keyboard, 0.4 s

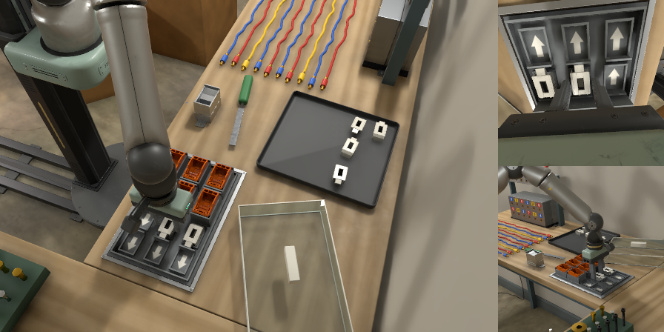R -156 786 404, -1 100 1, -94 -1 34, 36. Base. Camera 814, 1 82 57, 100 -2 0

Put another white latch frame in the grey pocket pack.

> d16 r34 w9 l1
